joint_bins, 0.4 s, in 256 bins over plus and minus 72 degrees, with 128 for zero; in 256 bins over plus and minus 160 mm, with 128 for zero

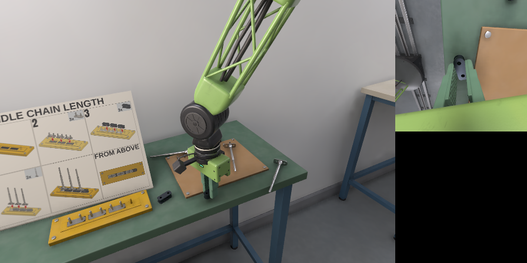R joints -6 46 103 0 31 110, 859 87 833, 0 0 -100, 97 -24 0, 17. Torso joints 621. Base. Camera 568 488 1299, 55 -69 -47, -81 -58 -8

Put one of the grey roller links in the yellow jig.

124 128 117 128 139 88 24 128 128 128 128
